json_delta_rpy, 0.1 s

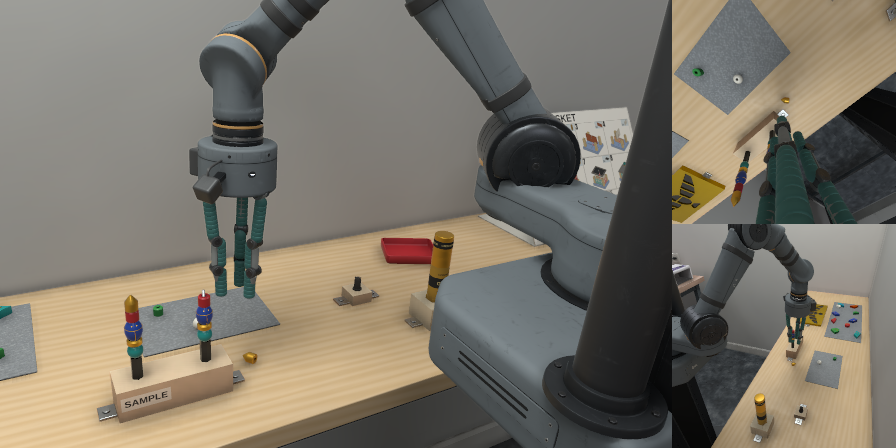R 398 312 999, -5 4 -100, 1 -100 -4, 28. Camera -275 536 1393, 80 -45 -39, -47 -88 6

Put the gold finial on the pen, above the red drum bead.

{"arm": {"position": {"x": 1.7, "y": -3.3, "z": -17.3}, "rotation": {"roll": -0.2, "pitch": 1.3, "yaw": -8.6}}}
